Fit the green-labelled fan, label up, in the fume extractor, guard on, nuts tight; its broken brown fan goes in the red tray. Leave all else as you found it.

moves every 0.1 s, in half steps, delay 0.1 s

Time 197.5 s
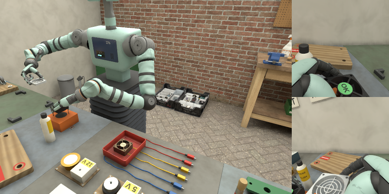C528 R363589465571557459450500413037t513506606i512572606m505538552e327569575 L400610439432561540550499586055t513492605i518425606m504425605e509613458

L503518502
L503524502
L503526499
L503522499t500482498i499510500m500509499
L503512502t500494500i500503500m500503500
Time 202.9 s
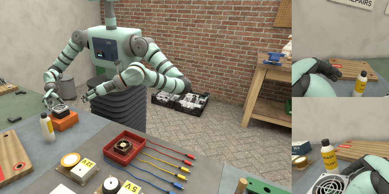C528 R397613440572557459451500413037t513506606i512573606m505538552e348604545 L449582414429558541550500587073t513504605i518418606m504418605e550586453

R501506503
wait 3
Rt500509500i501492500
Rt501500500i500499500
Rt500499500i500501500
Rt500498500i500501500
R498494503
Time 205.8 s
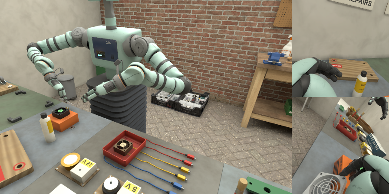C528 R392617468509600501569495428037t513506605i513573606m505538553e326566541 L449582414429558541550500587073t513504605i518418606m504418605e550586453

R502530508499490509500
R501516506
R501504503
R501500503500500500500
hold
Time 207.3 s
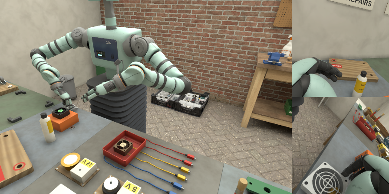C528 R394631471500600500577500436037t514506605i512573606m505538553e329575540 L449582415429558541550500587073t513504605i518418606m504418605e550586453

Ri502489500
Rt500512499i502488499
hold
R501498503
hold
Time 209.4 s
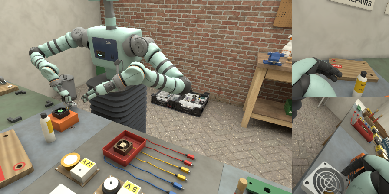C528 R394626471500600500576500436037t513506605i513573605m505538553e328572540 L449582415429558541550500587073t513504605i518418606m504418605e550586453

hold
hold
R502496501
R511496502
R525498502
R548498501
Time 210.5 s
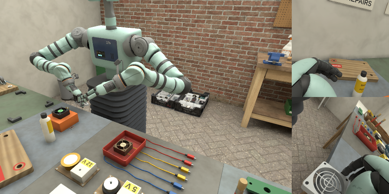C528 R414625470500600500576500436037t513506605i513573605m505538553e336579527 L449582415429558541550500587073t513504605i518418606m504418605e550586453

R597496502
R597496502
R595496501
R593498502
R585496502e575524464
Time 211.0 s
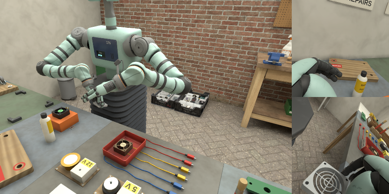C528 R441625469499600500576501436037t513506605i513573605m505538553e354587509 L449582414429558541550500587073t513504605i518418606m504418605e550586453

R575496502
R554496502
R532496502
R513496502
R502498501
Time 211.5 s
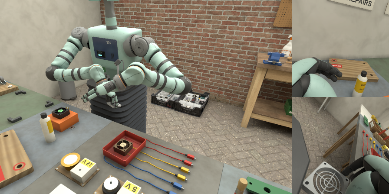C528 R458625469500600500576501436037t513506605i513573605m505538553e369591502 L449582415429558541550500587073t513504605i518418606m504418605e550586453

hold
hold
R502502501
R506508499
R507516497
R507522497
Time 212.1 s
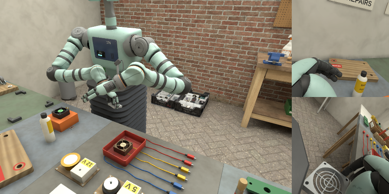C528 R459626468500600500576500436037t513506605i513573605m505538553e370592502 L449582415429558541550500587073t513504605i518418606m504418605e550586453

R506522499
R503520499
R502514501
R500508500
R499502502
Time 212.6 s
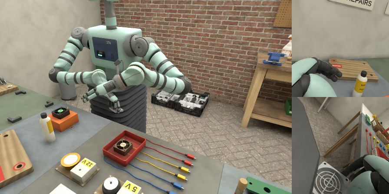C528 R461632467500600500577500436037t513506605i513573605m505538553e372595503 L449582415429558541550500587073t513504605i518418606m504418605e550586453

hold
hold
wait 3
R501490503
R501482503
R499472502
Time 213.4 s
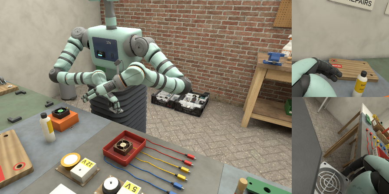C528 R461632467500600500576500436037t513506605i513573605m505538553e372595503 L449582415429558541550500587073t513504605i518418606m504418605e550586453

R499464502
R499468502
R499478502
R499488504
hold
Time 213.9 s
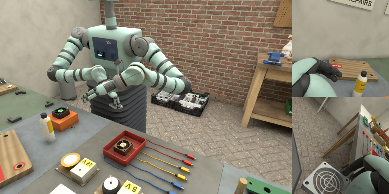C528 R461625467500600500576500436037t513506605i513573605m505538553e372591501 L449582414429558541550500587073t513504605i518418606m504418605e550586453

hold
R499496502
R502496501
R511498498
R524498492
R543496486
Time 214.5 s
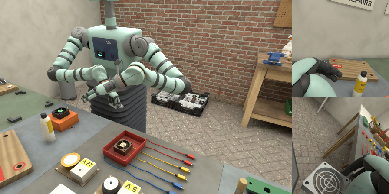C528 R462625467500600500577500436037t513506605i513573605m505538553e373591500 L449582415429558541550500587073t513504605i518418606m504418605e550586453

R556496482
R549498485
R533498491
R517496497
hold
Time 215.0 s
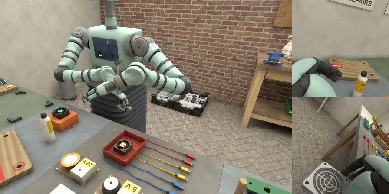C528 R474625462499600500577501436037t513506605i513573605m505538553e384590495 L449582414429558541550500587073t513504605i518418606m504418605e550586453

hold
hold
R507498497
R519498489e516482484
R536496478e529460467
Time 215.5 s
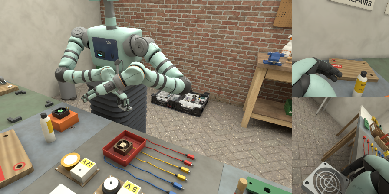C528 R475625462500600500576500436037t513506605i513573605m505538553e386590495 L449582415429558541550500587073t513504605i518418606m504418605e550586453

R548496467e543444461
R553496464e552438462
R549496466e553442471
R537496474e544458481
R524496485e528474490
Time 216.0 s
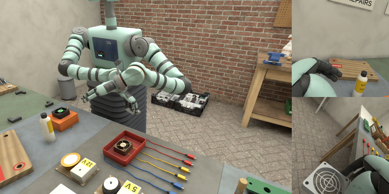C528 R487625453499600500577501436037t513506605i513573605m505538553e398576486 L449582414429558541550500587073t513504605i518418606m504418605e550586453

R511496495e515488496
R502496501
hold
hold
R501490503e501490496
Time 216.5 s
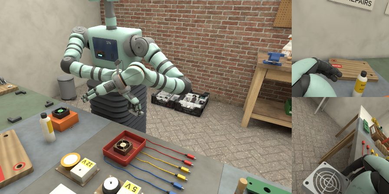C528 R490625450500600500576500436037t513506605i513573605m505538553e401572484 L449582415429558541550500587073t513504605i518418606m504418605e550586453

R499480502e498476492
R490470501e490462486
R478464500e480448484
R456466497e461440483
R436468495501502498500e442448490
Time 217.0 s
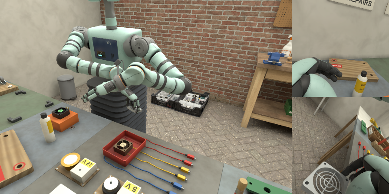C528 R487619450500600500577500436037t513506605i513573605m505538553e399565482 L449582414429558541550500587073t513504605i518418606m504418605e550586453

R416476492499512497500e423470499
R405480491501522496500
R400482491500536493500
R400482491499548490500
R397482491501554488500
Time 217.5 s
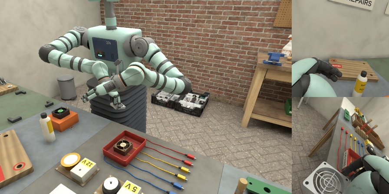C528 R463613447505600499561496421037t513506605i513573605m505538553e378557483 L449582414429558541550500587073t513504605i518418606m504418605e550586453

R397482491501556488500
R397482491501558488500
R397482491499558487500
R397484491499558487500
R399484490499558490500
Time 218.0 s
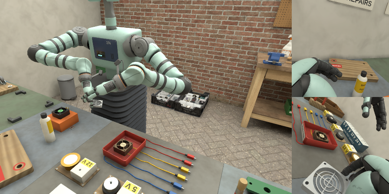C528 R436609444516599493512491401037t513506605i513573605m505538553e357560493 L449582414429558541550500587073t513504605i518418606m504418605e550586453

R397486491499556490500
R397488491499552490500
R400496491499546490500e458498541
R403502490500538493500e461494541
R416506492501528496500
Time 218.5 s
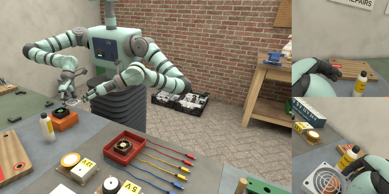C528 R409606441521597484465492407037t513506605i513573605m505538553e343560504 L449582415429558541550500587073t513504605i518418606m504418605e550586453

R436508495499520497500
R460508499498512499500
R478504500
R492500502
hold
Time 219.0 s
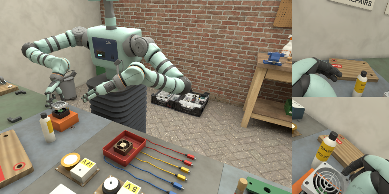C528 R396609440520596481453493412037t513506605i513573605m505538553e337561512 L449582415429558541550500587073t513504605i518418606m504418605e550586453

R499498502
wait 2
R499498504
hold
R499502504
R502504504501500498500
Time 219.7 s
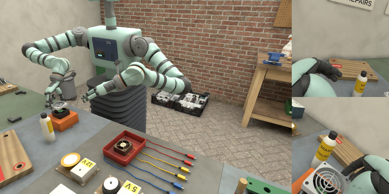C528 R396609440520596481453493412037t513506605i513573605m505538553e337561512 L449582415429558541550500587073t513504605i518418606m504418605e550586453

R502506504
R499508504
R499508504
R501508503
R499508502
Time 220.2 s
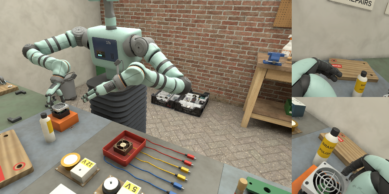C528 R396612440521596482453494412037t513506605i513573605m505538553e337563512 L449582415429558541550500587073t513504605i518418606m504418605e550586453

R499508502
R501508503
R499508504
R498508503
R499506502
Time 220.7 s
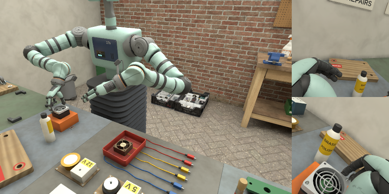C528 R396615440521596482453494412037t513506605i513573605m505538553e338565513 L449582415429558541550500587073t513504605i518418606m504418605e550586453

hold
hold
Rt500508500i500492500
Rt500502500i500498500
Rt500499500i500501500
Rt500499500i500501500
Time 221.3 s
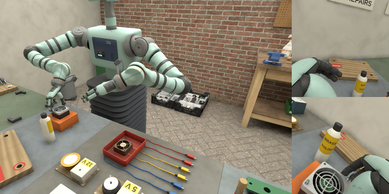C528 R396616440521596482453494412038t513505605i513573605m505538553e338565513 L449582415429558541550500587073t513504605i518418606m504418605e550586453

Rt500498500i500502500
Rt500498500i500502500
Rt500494500i500506500m500499502
Rt500493500i500507500m500499505
Rm500499506
Rm500499506
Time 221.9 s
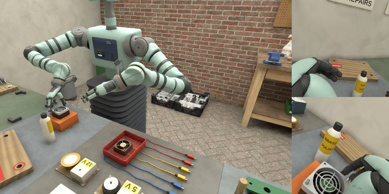C528 R396616440521596482453494412047t513499605i513580605m505537555e338566513 L449582415429558541550500587073t513504605i518418606m504418605e550586453

Rt500499500m500500505
hold
hold
R498490503
R497482505
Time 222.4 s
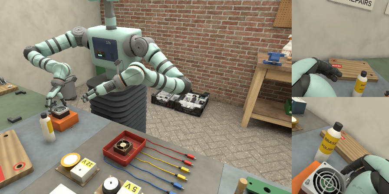C528 R396616440521596482453494412052t513496604i513583605m505536562e338565513 L449582415429558541550500587073t513504605i518418606m504418605e550586453

R497472508501498503500
R495464511501492503500
R493466522499480504500
R492474533500466507500t500503500i500497500e473466530
R494484542501454510500t500509500i500491500e469464539
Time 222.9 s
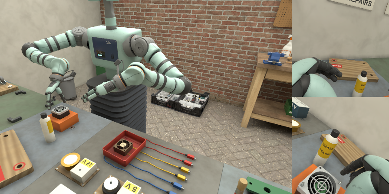C528 R395609443520597484460493409052t513496604i513583605m505536562e335560515 L449582414429558541550500587073t513504605i518418606m504418605e550586453

R494490549501444513500t500512500i500488500
R493494553501440513500t500512500i500488500
R494496552501438513500t500507500i500494500
R494498552501438513500t500504500i500496500
R494504552501436513500t500499500
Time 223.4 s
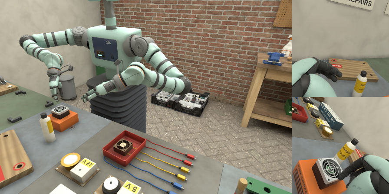C528 R394607455514599493511491401031t513509605i513569605m505536562e327551527 L449582415429558541550500587073t513504605i518418606m504418605e550586453

R494524549503432514500t500503500i500497500
R496544545503432514500t500499500i500499500
R497560537501438513500t500505500i500494500
R495566528501450510500t500502500i500499500
R498554518500468507500t500503500i500497500e507508478
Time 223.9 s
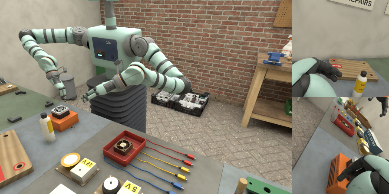C528 R392616468503600499566497425028t513511605i513565605m505536562e326545531 L449582415429558541550500587073t513504605i518418606m504418605e550586453

R501534510499484504500i500501500
R501514506i500501500
hold
hold
hold
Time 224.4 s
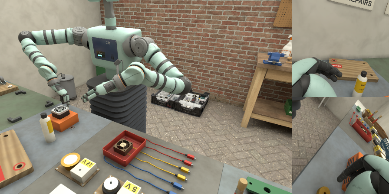C528 R392625470500600499577500436025t513513605i513565605m505536562e326547528 L449582415429558541550500587073t513504605i518418606m504418605e550586453

R499504502t500503500i500498500
R499510502t500504499i500496499
R501516503t500502500i500498500
R501522503t500504499i500496499
R499524504t499500500i500501500
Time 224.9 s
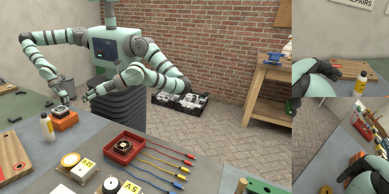C528 R392627470500600500577500436021t513516604i513562605m505536562e327548528 L449582415429558541550500587073t513504605i518418606m504418605e550586453

R501520503t500501500i500498500
R501514503500500500500t500503501i500497501
R501506503t500504500
R501502503t500504500i500496500
Rt500505500i500494500
